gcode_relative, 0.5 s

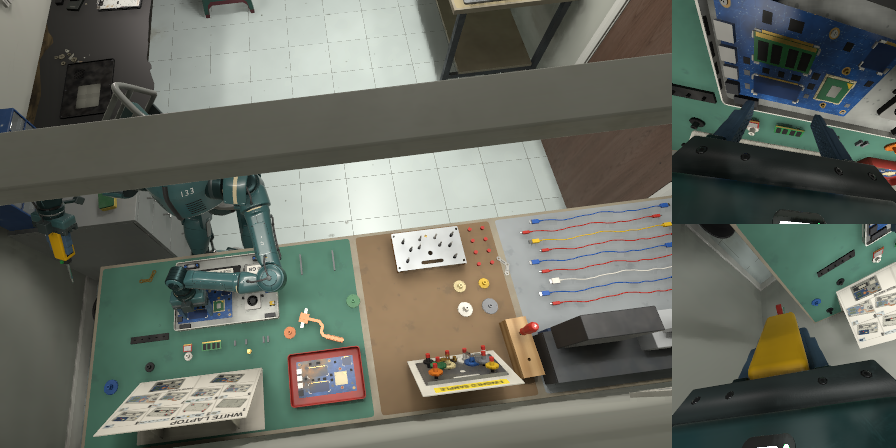R 340 -288 351, 58 -8 -81, 14 99 0, 42. L 434 71 62, 33 9 -94, -26 96 0, 80. Base. Camera 659 643 1529, -39 -9 -92, -14 99 -3

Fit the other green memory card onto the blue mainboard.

T1 G91 G1 X0.0 Y0.0 Z0.0 A0.0 B0.0 C0.0 S32.3
T2 G91 G1 X83.6 Y50.4 Z-9.3
